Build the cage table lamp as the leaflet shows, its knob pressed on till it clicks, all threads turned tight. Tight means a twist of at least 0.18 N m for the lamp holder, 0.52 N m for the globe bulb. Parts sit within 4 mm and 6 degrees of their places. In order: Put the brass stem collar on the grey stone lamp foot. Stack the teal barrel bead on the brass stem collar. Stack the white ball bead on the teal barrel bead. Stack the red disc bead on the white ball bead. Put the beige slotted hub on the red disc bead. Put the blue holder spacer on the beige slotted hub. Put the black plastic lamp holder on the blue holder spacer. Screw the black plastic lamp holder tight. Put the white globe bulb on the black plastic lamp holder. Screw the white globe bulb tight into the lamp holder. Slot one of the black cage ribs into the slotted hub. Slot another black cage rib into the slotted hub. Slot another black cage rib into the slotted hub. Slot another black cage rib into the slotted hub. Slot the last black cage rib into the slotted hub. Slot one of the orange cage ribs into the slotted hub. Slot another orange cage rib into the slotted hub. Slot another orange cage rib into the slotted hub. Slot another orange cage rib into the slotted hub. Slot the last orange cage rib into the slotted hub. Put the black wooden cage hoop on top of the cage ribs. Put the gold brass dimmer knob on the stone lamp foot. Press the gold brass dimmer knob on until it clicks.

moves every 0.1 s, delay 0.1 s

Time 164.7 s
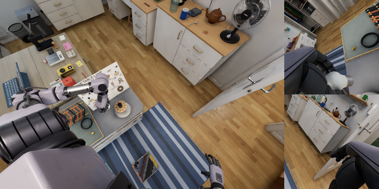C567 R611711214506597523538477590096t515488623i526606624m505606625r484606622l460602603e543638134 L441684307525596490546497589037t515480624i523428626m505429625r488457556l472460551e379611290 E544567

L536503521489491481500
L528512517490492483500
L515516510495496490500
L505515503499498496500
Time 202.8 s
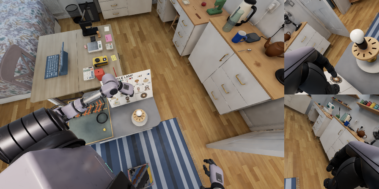C568 R608714216505597523535477591015t515532624i522562625m505561625r489540566l473537560e542641134 L470690328494599512400494507006t515468624i522439625m505456574r489460566l473463560e391637271 E544567

B514523581
B514523581
B514523578
B514521573
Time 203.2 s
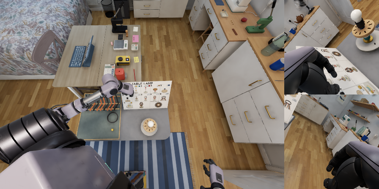C566 R606709219505597523536477590015t515532624i522562625m505561625r489540566l473537560e538636138 L470685333495599512401494509006t515468624i522439625m505456574r489460566l473463560e389633277 E544567

B513519569
B511518564
B510516557
B509514550
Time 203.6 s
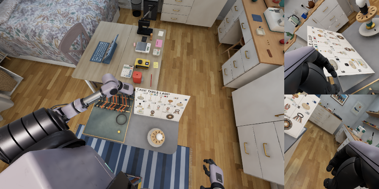C567 R606713214506597523537477590015t515532624i522562625m505561625r489540566l473537560e538640134 L472690330495599512401494510006t515468624i522439625m505456574r489460566l473463560e391637275 E544567

B508511540
B506509532
B504506522
B503503512
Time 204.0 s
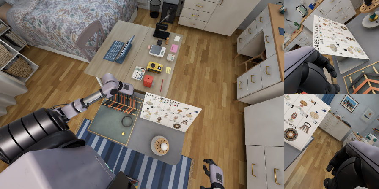C567 R610713216506597523538477589015t515532624i522562625m505561625r489540566l473537560e541640136 L476689333495599512401494511006t515468624i522439625m505456574r489460566l473463560e395637278 E544567

hold
hold
hold
hold
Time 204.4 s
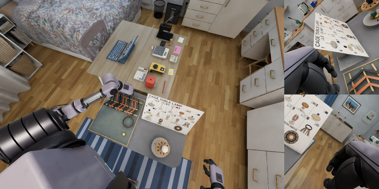C567 R603711208506597523539477589015t515532624i522562625m505561625r489540566l473537560e534638129 L471688326495599512401493512006t515468624i522439625m505456574r489460566l473463560e389635273 E544567

hold
L504511497500498498500
L507523493501495496500
L511534489502492495500
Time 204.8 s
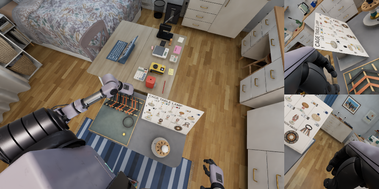C567 R603712208506597523539477589015t515532624i522562625m505561625r489540566l473537560e534638129 L471689326496599512401494511006t515468624i522439625m505456574r489460566l473463560e390636271 E544567

L513540488503491494500
L516544487503490494500
L517546486503489494500
L518547486504489494500
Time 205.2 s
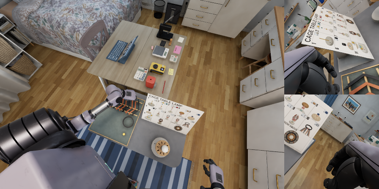C567 R603712208506597523539477589015t515532624i522562625m505561625r489540566l473537560e534638129 L477706321502599515400503498006t515468624i522439625m505456574r489460566l473463560e401645255 E544567

L518548487505489495500
L517545489506489497500
L516541492506491498500
L511534497504494499500
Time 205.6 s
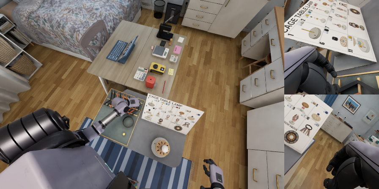C567 R603712208506597523539477589015t515532624i522562625m505561625r489540566l473537560e534638129 L485726316506598521402510482006t515468624i522439625m505456574r489460566l473463560e415649243 E544567

L505525501502497500500
L502513503
hold
hold
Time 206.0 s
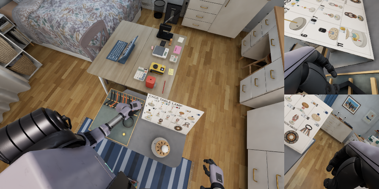C567 R603712208506597523539477589015t515532624i522562625m505561625r489540566l473537560e534638129 L488737316506597525403512477006t515468624i522439625m505456574r489460566l473463560e423651243 E544567

hold
L498506501501500500500
L498513503
L499514504
